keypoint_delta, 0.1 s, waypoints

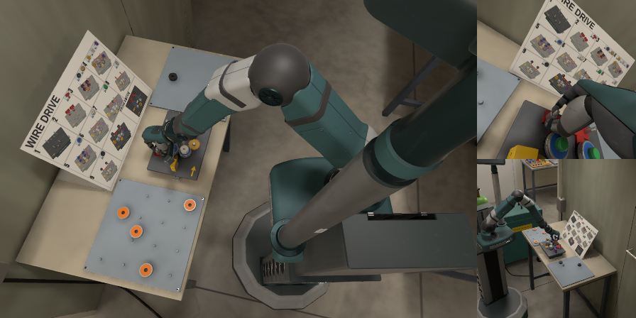R -220 889 407, -6 99 -9, -88 -1 47, 9, tips 15 30 124, 15 64 126, 7 44 68. Base. Camera 1827, 4 92 39, 100 -5 0

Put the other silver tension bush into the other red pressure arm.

R498494499508500500500500504t500497501i500502500m500500503 B499500500
